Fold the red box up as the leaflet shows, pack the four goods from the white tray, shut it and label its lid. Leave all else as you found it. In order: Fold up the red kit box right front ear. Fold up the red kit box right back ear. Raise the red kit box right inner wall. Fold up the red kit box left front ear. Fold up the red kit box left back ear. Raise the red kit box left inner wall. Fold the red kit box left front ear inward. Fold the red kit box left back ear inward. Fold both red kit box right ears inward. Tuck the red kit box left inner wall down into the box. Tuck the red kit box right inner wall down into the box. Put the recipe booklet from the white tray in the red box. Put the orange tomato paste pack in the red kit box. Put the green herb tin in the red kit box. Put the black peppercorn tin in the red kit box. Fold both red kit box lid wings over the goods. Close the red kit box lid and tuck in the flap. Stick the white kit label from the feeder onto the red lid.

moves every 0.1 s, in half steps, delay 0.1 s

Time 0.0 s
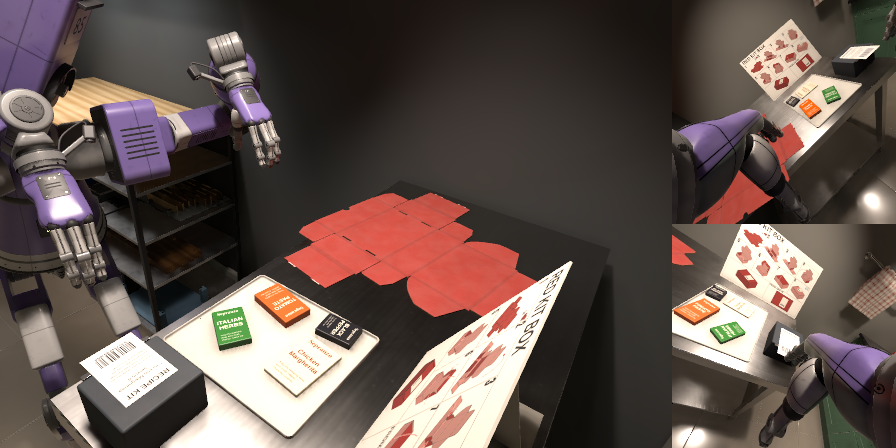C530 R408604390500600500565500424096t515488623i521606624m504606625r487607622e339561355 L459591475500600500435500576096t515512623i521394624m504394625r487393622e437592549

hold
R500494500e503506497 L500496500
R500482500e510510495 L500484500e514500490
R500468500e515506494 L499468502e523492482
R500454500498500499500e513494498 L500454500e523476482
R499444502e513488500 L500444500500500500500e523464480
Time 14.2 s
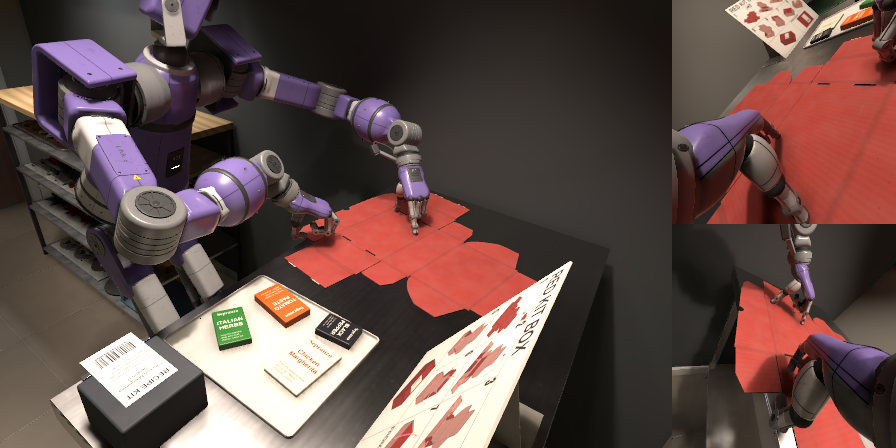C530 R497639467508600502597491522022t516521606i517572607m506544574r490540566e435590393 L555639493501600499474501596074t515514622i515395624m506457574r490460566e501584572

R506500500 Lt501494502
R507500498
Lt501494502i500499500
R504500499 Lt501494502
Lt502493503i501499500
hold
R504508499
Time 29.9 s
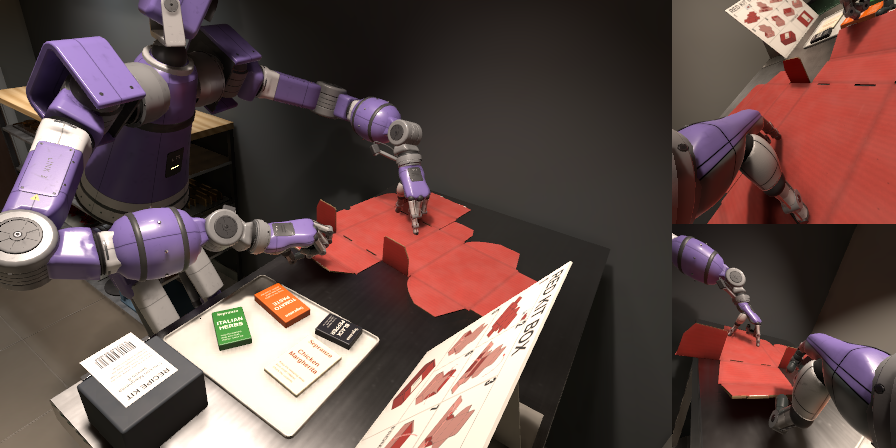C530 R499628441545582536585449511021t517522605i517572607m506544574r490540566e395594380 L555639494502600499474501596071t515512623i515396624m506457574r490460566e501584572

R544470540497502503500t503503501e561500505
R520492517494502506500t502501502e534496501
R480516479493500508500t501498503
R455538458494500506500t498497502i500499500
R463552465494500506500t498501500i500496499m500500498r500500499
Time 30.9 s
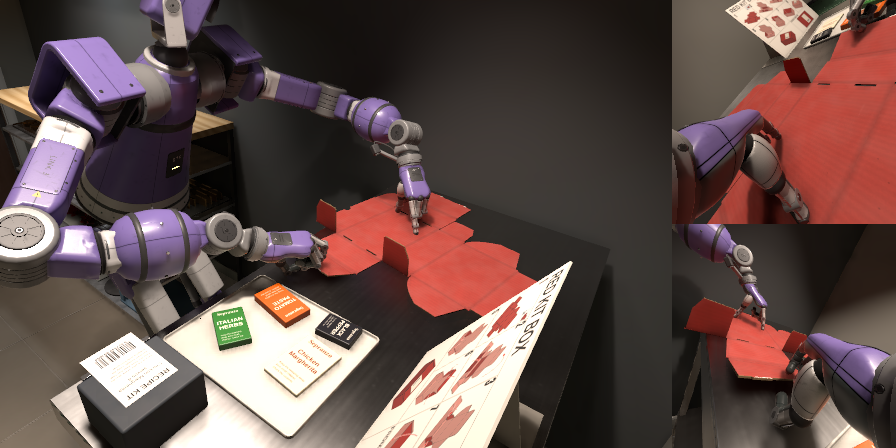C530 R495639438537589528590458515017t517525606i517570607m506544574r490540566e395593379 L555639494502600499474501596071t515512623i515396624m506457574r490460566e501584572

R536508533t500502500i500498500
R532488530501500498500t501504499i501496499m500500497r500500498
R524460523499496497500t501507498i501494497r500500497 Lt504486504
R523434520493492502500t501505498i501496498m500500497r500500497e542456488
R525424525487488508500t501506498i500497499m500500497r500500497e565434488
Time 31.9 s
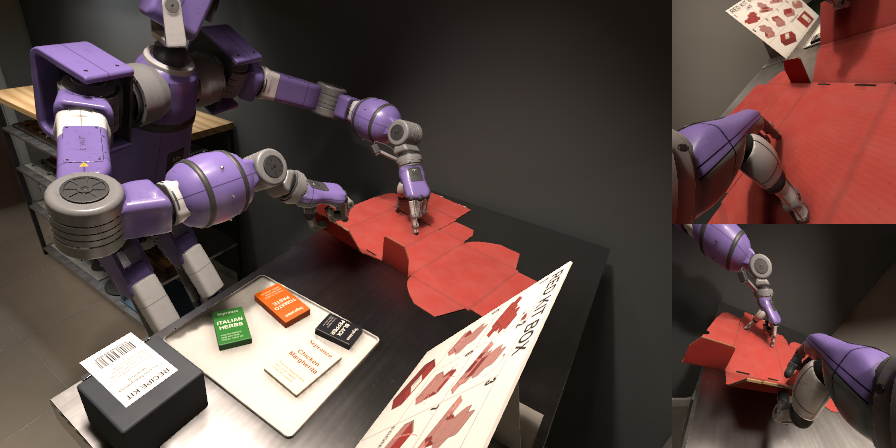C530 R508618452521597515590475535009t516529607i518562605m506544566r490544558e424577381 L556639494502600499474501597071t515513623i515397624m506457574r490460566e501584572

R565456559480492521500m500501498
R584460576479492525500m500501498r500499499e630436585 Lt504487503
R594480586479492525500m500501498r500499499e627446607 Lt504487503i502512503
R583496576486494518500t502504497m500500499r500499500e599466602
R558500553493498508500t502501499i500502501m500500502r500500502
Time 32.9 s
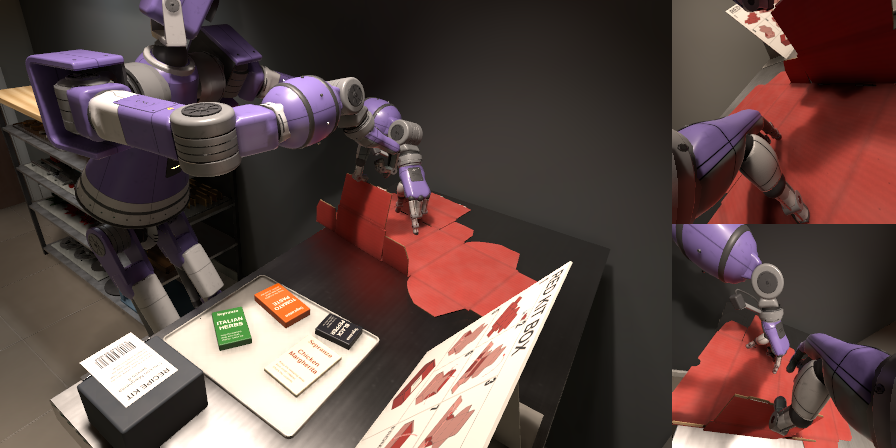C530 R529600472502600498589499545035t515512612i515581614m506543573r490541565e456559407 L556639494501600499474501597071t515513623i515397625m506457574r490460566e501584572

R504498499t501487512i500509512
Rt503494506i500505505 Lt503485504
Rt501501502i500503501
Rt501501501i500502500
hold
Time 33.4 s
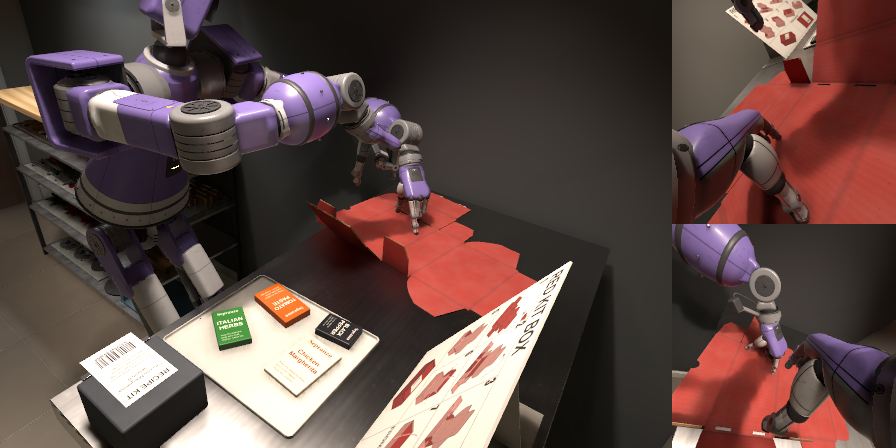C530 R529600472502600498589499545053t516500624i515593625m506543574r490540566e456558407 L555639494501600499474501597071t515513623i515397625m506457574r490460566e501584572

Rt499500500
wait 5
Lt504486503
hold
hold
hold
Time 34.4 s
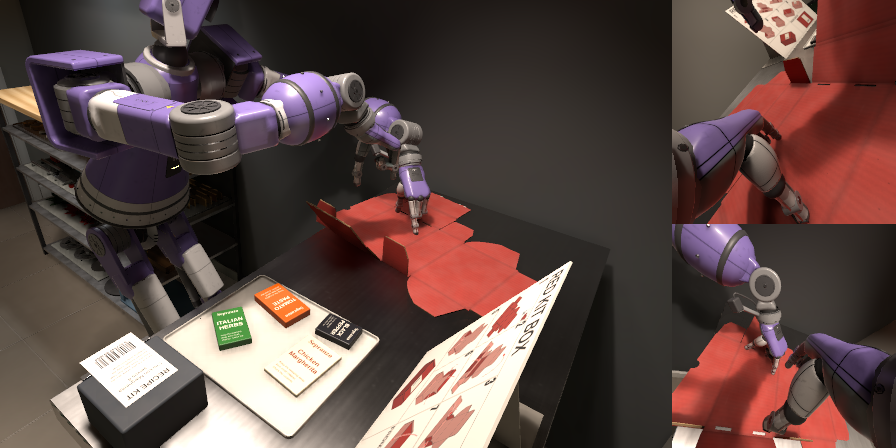C530 R529600472502600498589499545053t515500624i515593625m506543574r490540566e456558407 L556639494501600499474501597071t515513622i515397625m506457574r490460566e501584572

hold
hold
Lt503485504
hold
hold
hold
Lt503484504
hold
hold
hold
Li502512503
hold
Lt504484504
hold
Lt504485504
Lt503485504
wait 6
R497496495
R493492489 L495524503
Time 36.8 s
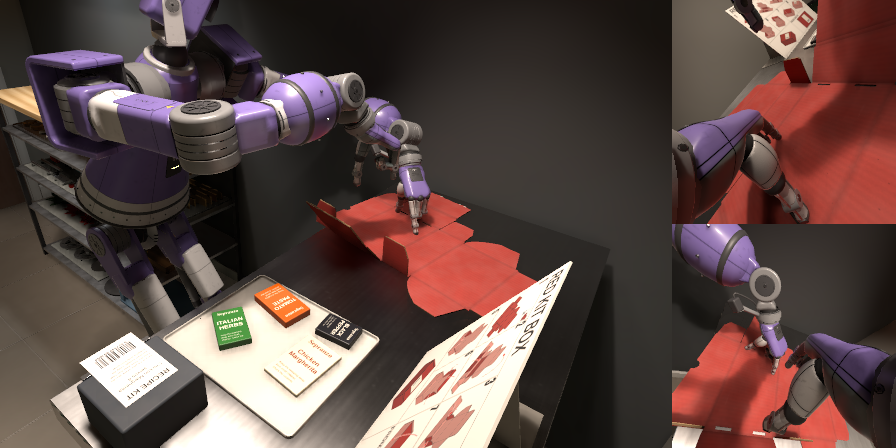C530 R529600472502600498589499545053t515500624i515593625m506543574r490540566e456558407 L556639494501600499474501597071t515513623i515397625m506457574r490460566e501584572

R490490486 L494496504
R489492488499502502500 L494464506e501478511
R494492494499516502500 L495438515e500468519
R499496497500530500500 L494422525t499500499i499503500e496464526
R499502502498538499500 L490428537t498500498i498502499
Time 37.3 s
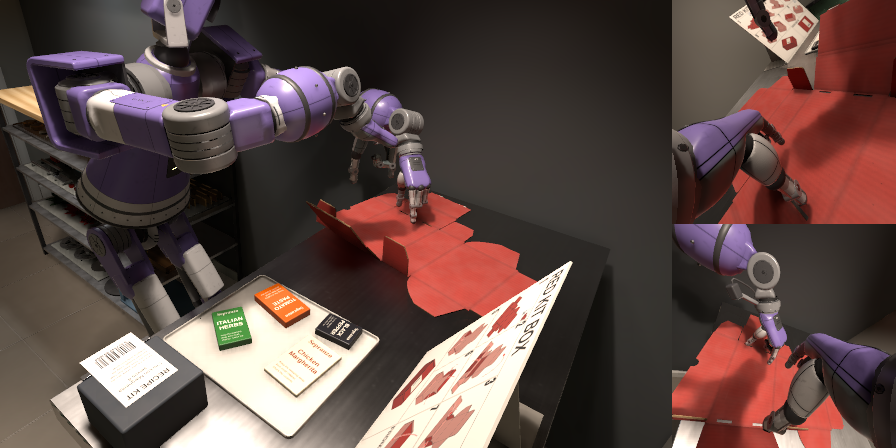C530 R527598469501600498594500535053t515500624i515593625m506543574r490540566e454556405 L554628496500600500474500597050t518498627i517409627m506457574r490460566e501579575

R502502501498540499500 L491432541t497497497i498504493
R502502501497540501500e512482521 L493462527t498495495i499504492
R504502501497542501500 L496484511t499492489i500506486
R504502501497542501500 Lt501489483i501510486
R504502501500540500500 Lt501490486i501510490
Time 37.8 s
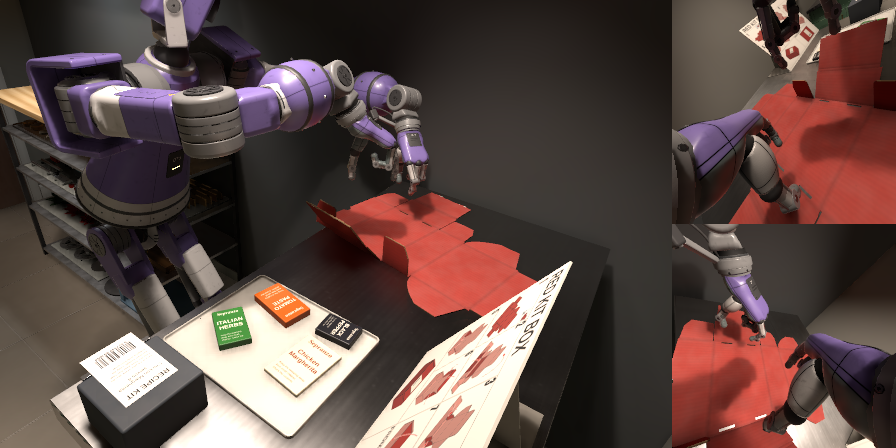C530 R528598469499600496600501500053t515500624i515593625m506543574r490540566e458553410 L553619502500600500474500597035t516488614i515421612m506457574r490460566e499575580

R502502501498540499500 Lt501492492i501503495
R502504501497540501500 Lt500497498i500502499
R502504501497540501500e517488537 Lt500498500
R503506499497540501500 Lt500498499i501504499m500500499r500500499
R503508499498542499500 Lt500499500i500502500m500499500r501500500
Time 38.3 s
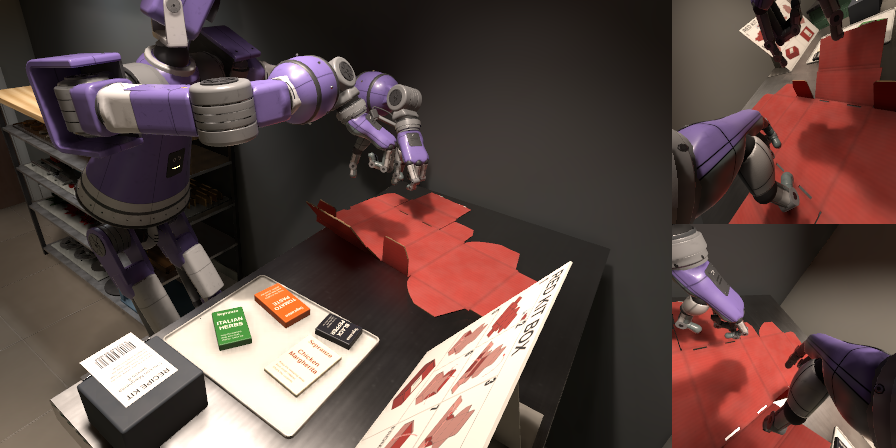C530 R528598469498600495593501464053t515500624i515593625m506543574r490540566e461550419 L553619502500600500474500597024t516481607i516427607m506457574r490460566e499575580

R500514500497540501500 Lt500499500i500502500r501500500
R500520500497540501500 Lt500496499i500504499m500500498r500500498
R500530500497538501500 Lt500501500i500501500m500501500r499500500
R499558497498532499500e511526525 Lt501500500i500498500
R496584494498522499500e508544513
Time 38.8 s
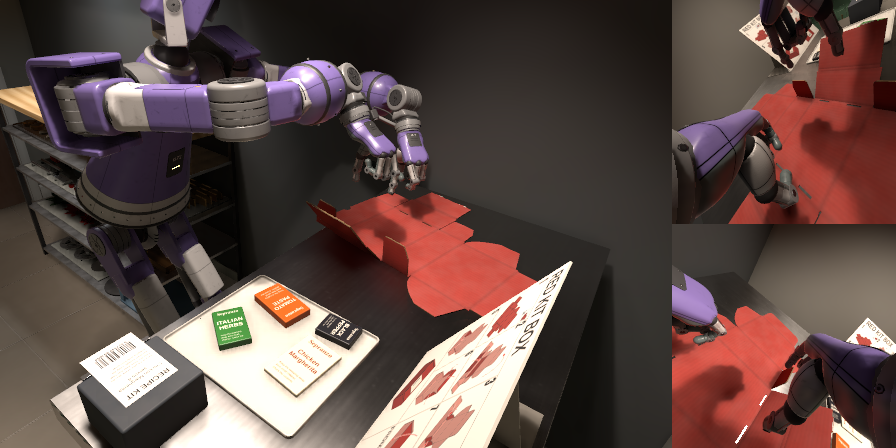C530 R528605469496600495576500435053t515500624i515593625m506543574r490540566e465554427 L553619502500600500474500597021t516479606i517429607m506457574r490460565e499575580

R492606491500512500500e504574501
R490616491e497596495
R490618491e490602492
R490612491e484598497
R490584492e484574497
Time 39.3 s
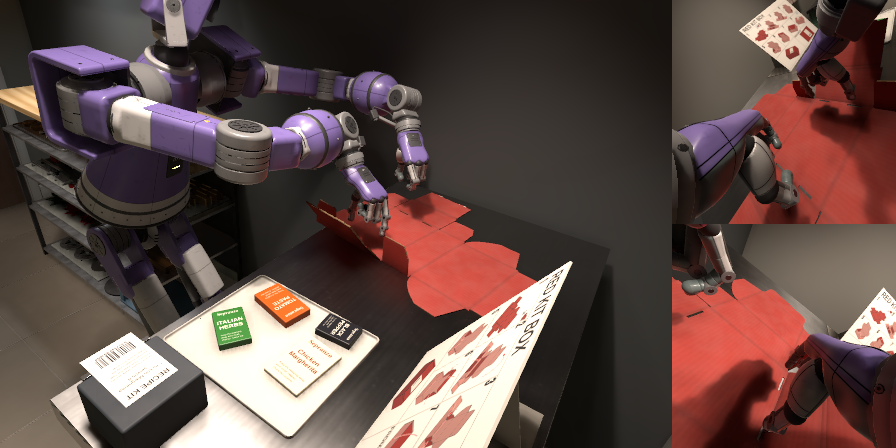C530 R526634467495600495573500431053t515500624i515593625m506544574r490540566e464576427 L553619502500600500474500597022t517479606i517427607m506457574r490460566e499575580

R490552491e485548493 L498502499500502500500
R492524480500494500500e486524479 L483504494
R492522461499488502500e482516460 L468506489497502501500
R492522436499484502500t497501500e471514440 L458506486496504501500
R491522413499480504500 L456506486496504499500
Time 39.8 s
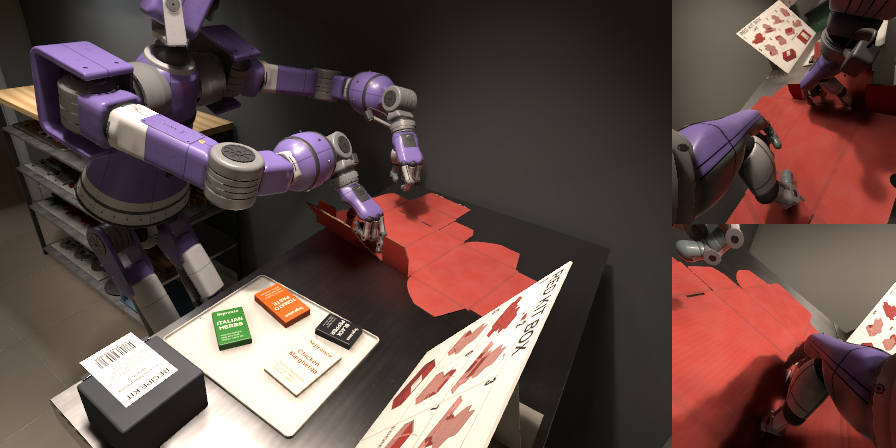C530 R525638461498600495578499437056t519496624i516591625m506544574r490540566e460582419 L547620501500600498476502597022t517479606i517427607m506457574r490460566e497575582

R490522408499476504500t495505501i499503500 L457504484496504499500
R490522408499474504500t494506501i498503500 L459508484496504501500
R490522408499474504500t493507501 L458506486496504501500
R491522406499474504500t492509501 L458506486496502501500
R491522406497474503500t492510501e447488436 L457506484496504499500
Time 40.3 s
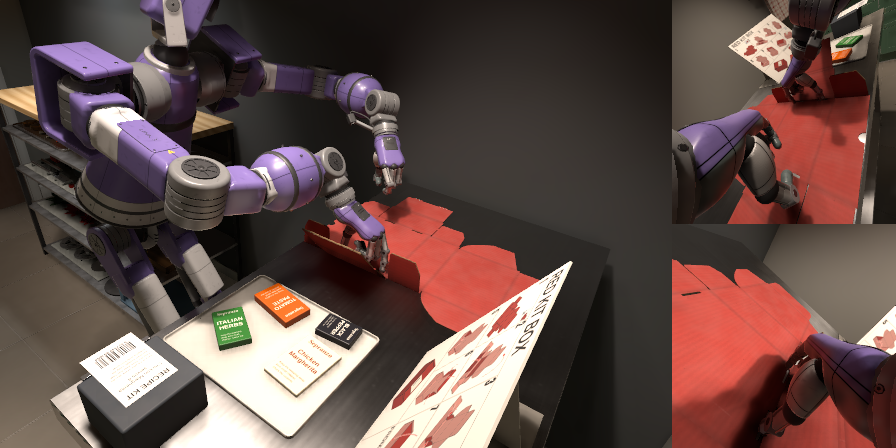C530 R524638440498600495590499456058t518496624i514594625m506544574r490540566e448580401 L535621497501600495479505598022t517479606i517427607m506457574r490460566e494575586

R489522406497474503500t496509501i501495501r500500499 L459506484496504499500
R489522406497474503500t497513501i501489501m500500497r500500497 L458506486496504501500
R491520413497474501500t498518501i501483501 L460506487496504501500
R495502452502480501500m500500497r500500497 L474504489
R499486497504482501500m500500497r500500497
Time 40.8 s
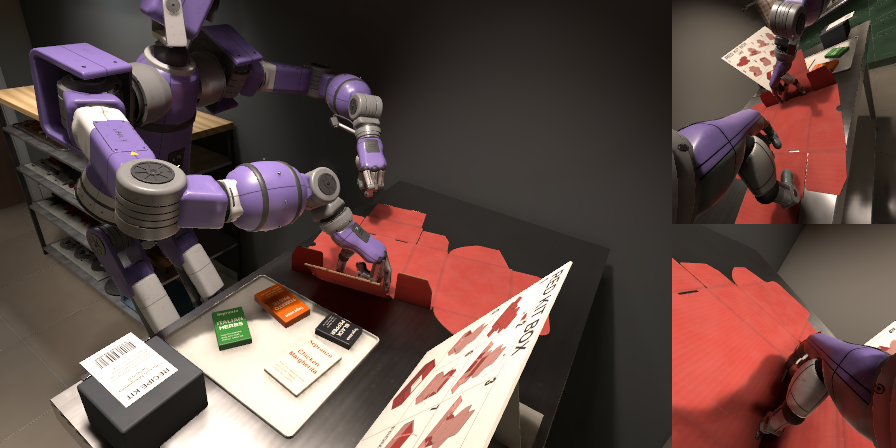C530 R522637422499600495597499476046t519504625i515587626m506544571r490541563e436577389 L525622494502600491482509598022t517479606i517427607m506457574r490460566e492574589

R508482532508478501500t496509500i500494500m500500497r500500497
R514484540509472497500t498499500i500504500m500500497r500500497e506488502
R508504526507480498500t499487499i499514499m500500505r500500505
R503520511
R499530502r500500505
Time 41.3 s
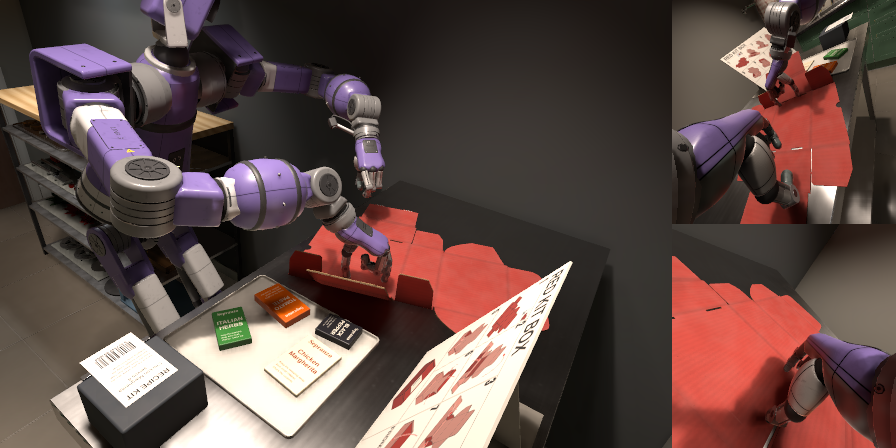C530 R524637428500600500600500492049t515503625i515591626m506543573r490540565e437576389 L525622494501600491482509598022t517479606i517427607m506457574r490460566e492574589

R500528500t500497500
R498524499
R496524499i501502500
hold
hold
Rt501501500
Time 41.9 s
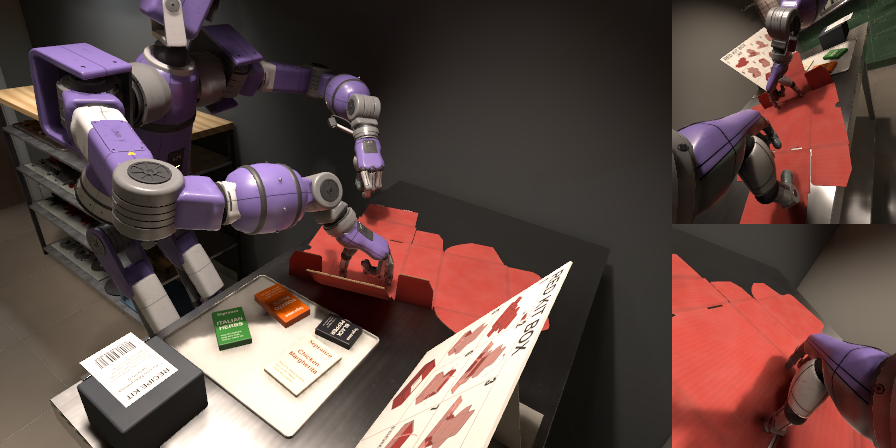C530 R524638428501600500600499492053t514500624i514592625m506544574r490540566e437577389 L525622494501600491482509598022t517479606i517427607m506457574r490460566e492574589

hold
Rt502501500i502503500 L504500499
L505502497
Rt502502501
hold
Ri501503500
hold
L499514504500498500500
L491538508500496500500
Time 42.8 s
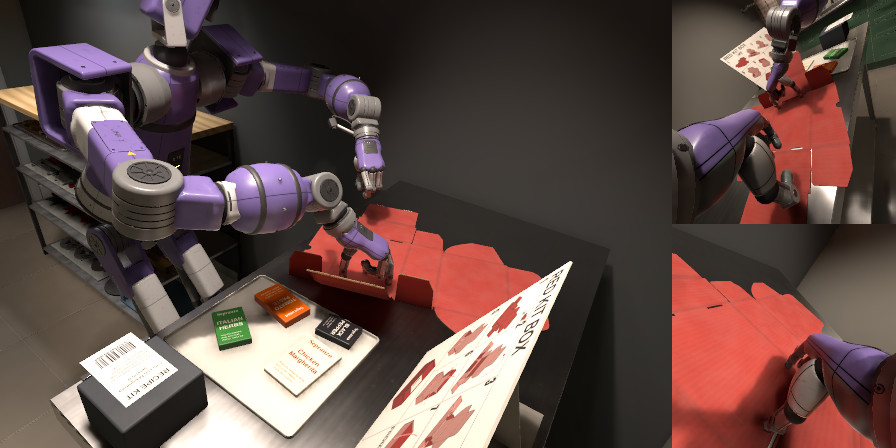C530 R524638428500600500600500492053t515500625i515593626m506544574r490540566e437577389 L525623494502600491482509598022t517479606i517427607m506457574r490460566e491575589

L486566510500496500500
Ri501503500 L489586507500496500500
L495582503
L497564497
Rt502502500 L499540491
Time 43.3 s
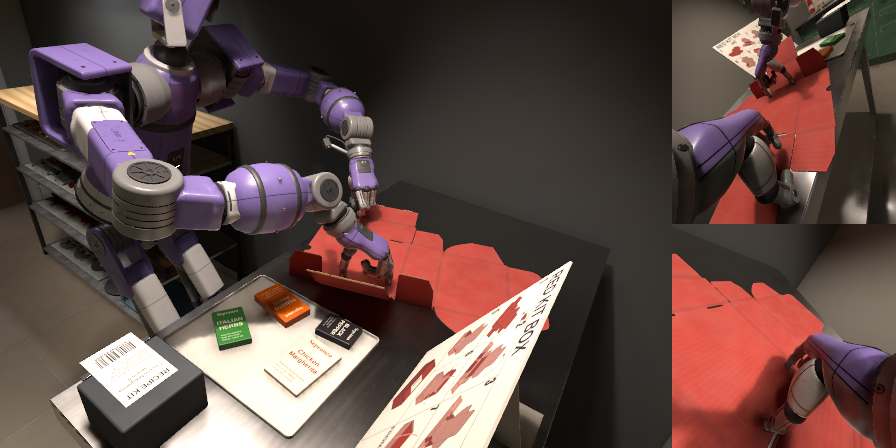C530 R524638428500600500600500492053t515500625i515593626m506544574r490540566e437577389 L523640495502600491479509597022t517479606i517427607m506457574r490460566e490579589

L499520489
L498508487e508502490
L497508484t500500501
L496506486492500504500
L498502493478500510500
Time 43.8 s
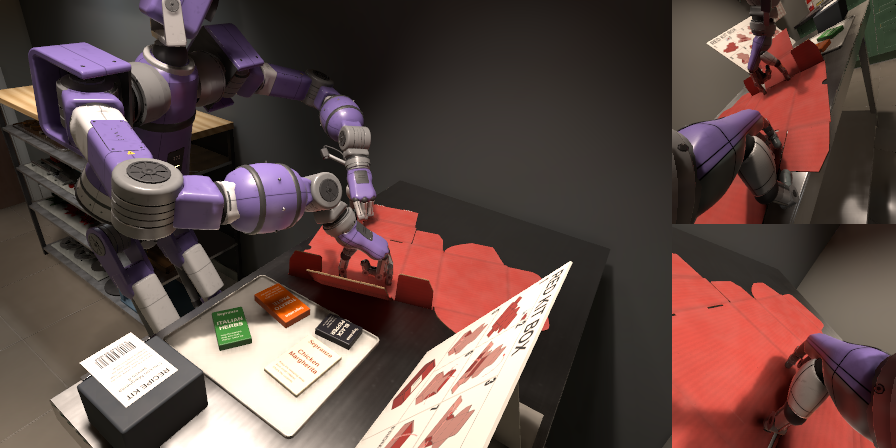C530 R524638428501600500600499492053t515500624i515594626m506544574r490540566e437577390 L522642493502600491479509597022t516479606i517427607m506457574r490460566e491580588

Ri501502499 L499500497467500512500t502500501
L501498498462500513500
Rt503502501 L503498499460500512500t503499501
L503496499460500514500t504499501
L503492499463498511500
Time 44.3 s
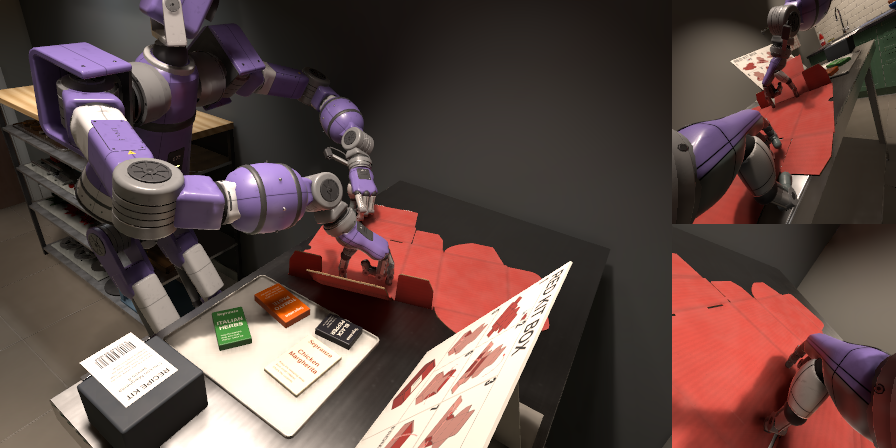C530 R524638428500600500600500492054t514500624i515594625m506544574r490540566e437577390 L522640493493593464478534592023t515480607i517427607m506457574r490460566e486581592

Ri500501500 L499484496467496504500t504498500
L496472488475496498500t503497499
Ri500500501 L494460479488498498500t503497499
R496524499500500500500t504503501 L492454468503500497500t503496499
L487458456516500495500e523478489
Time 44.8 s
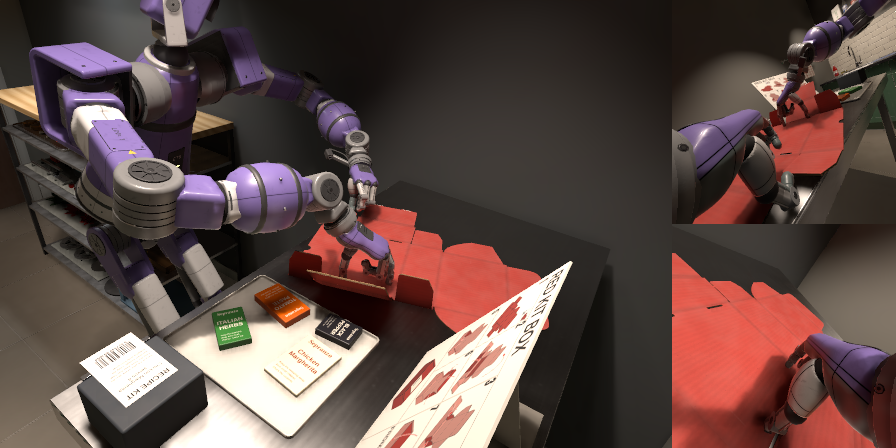C530 R524638429500600500600500492054t513500624i515594625m506544574r490540566e437577390 L521633491492585448475549584024t517481606i517427607m506457574r490460566e484581595

Rt505503500 L483464448526500492500t502496500
L481476441528500490500
Rt506503500 L481486437531500489500t501498501
L480502432533500490500
L480518426533498490500t499502502
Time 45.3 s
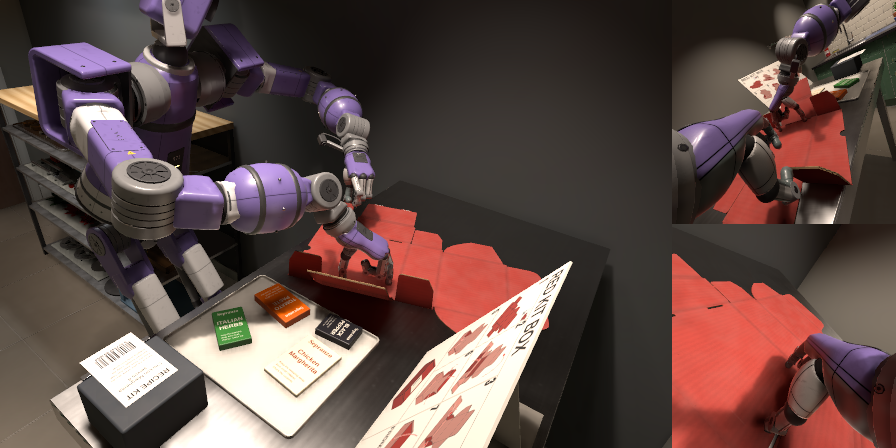C530 R524638428501600500600499493054t514500624i515594626m506544574r490540566e437577389 L517625479499595469479530593017t519475604i517427607m506457574r490460566e494580585

Ri501499499 L483534431531498489500t498504503
Rt506504501 L485538438525498489500t498504503
L488544452522498490500
Ri500499500 L490546461520500492500t499502501
L492548472516500495500
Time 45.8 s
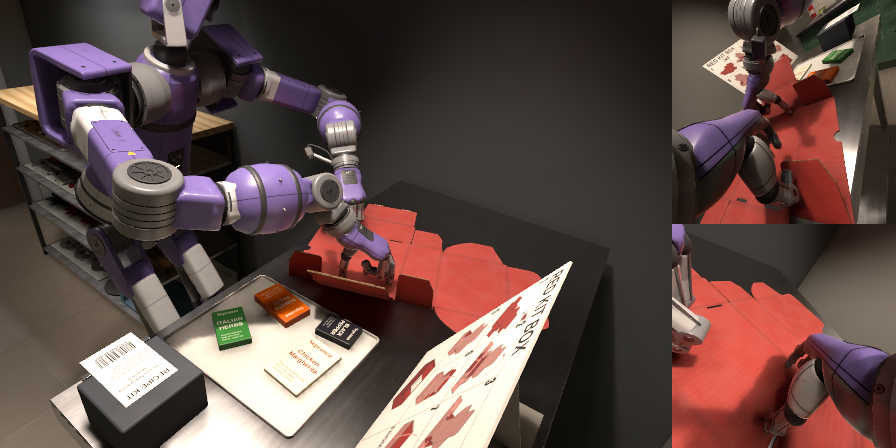C530 R525638428500600500600500493055t515499624i516594625m506544574r490540566e437577390 L513634465507600493480509598022t517479608i517427607m506457574r490460566e502589566

Rt505505501i499499501 L496544482512500496500
Ri499498501 L497532489
L500516494t500500499
Rt506505501
Lt501500501
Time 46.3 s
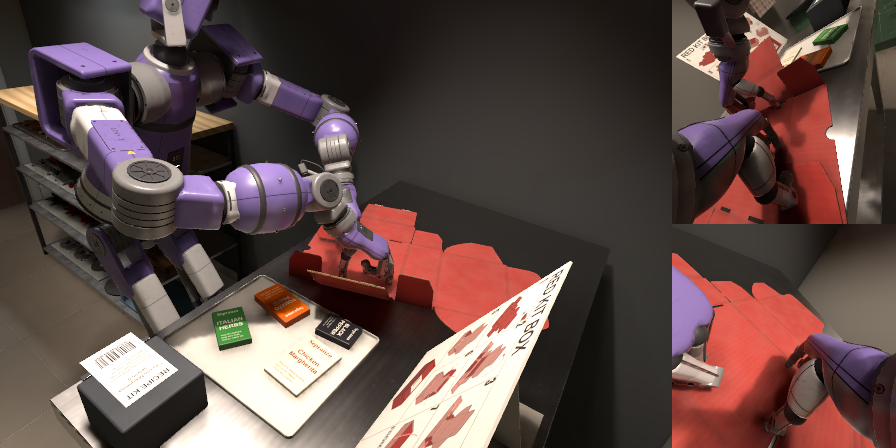C530 R524638429500600500600500493054t514500624i515594625m506544574r490540566e437577390 L512640463509600500480502598022t515479606i517427607m506457574r490460566e503592561

hold
Rt507506501i500497501 Lt502500502
L501506498
L501474498
L503434499t503499502
Rt507506501 L518408502498498499500e518452504
Ri500497500 L537414510499496502500t500499500
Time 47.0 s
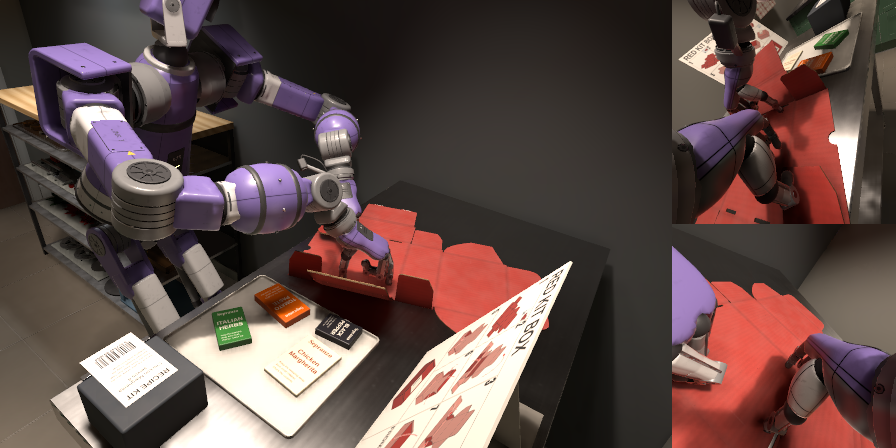C530 R524638428501600500600499493054t515500624i515594626m506544574r490540566e437577389 L512632462509600499480502598022t517479608i517427607m506457574r490460566e505588561

L565446519497494503500t499500499
L587484529497492503500
Rt507507501 L601510533497490503500
L603514534495488503500
L603516532494488504500
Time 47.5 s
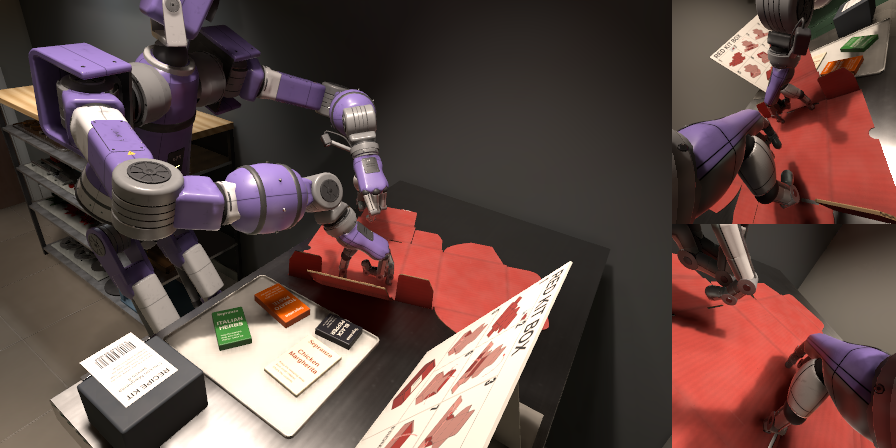C530 R525638428500600500600500493054t515499624i515594625m506544574r490540566e437577389 L531624468507600498473504596022t517479607i517427607m506457574r490460566e505583565

L603514532495488503500
Ri500496500 L603514532495490503500
Rt507508501 L603516534497490503500
L601518531497490503500
L598524530496488501500
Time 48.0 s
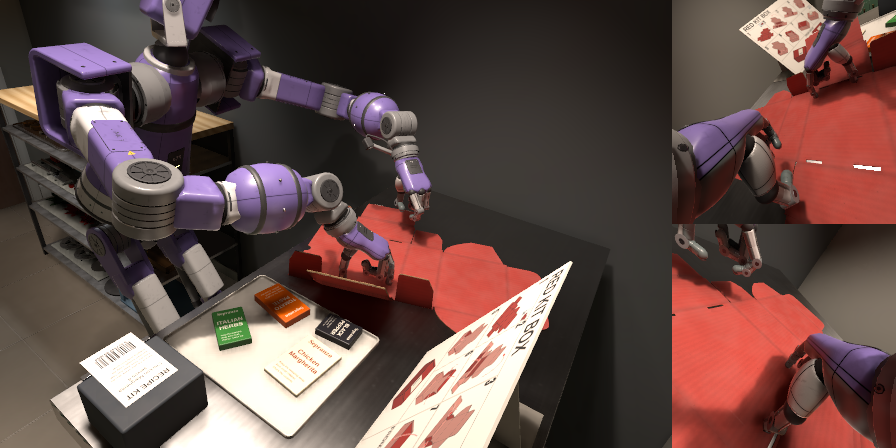C530 R525638428500600500600500493054t515499624i515594625m506544574r490540566e437577389 L556627477504600494464507593022t517479607i517427607m506457574r490460566e506583562

L573546522496492501500
Ri499495501 L546566515498494499500
L523558508
Rt507509501 L509530503e502504494
Ri500495501 L504510499
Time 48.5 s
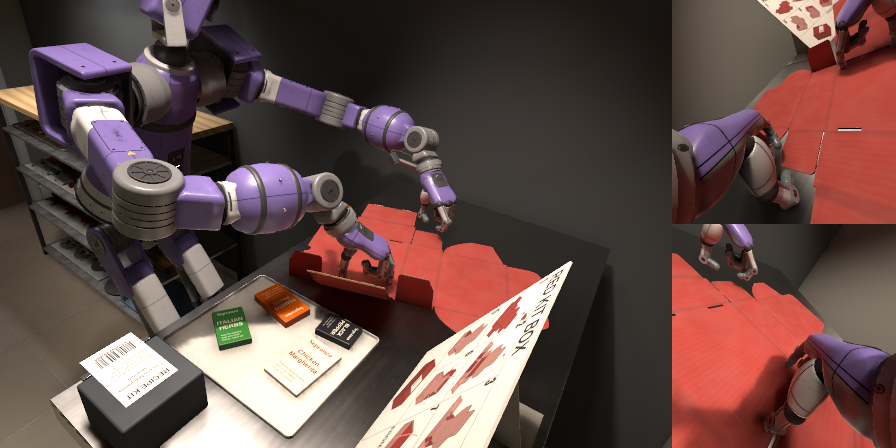C530 R525638428500600500600500493054t515499624i515594625m506544574r490540566e437577389 L570638481504600492459509591022t517479607i517427607m506457574r490460566e506587557

hold
hold
hold
hold
Rt508510501 L502504501
hold
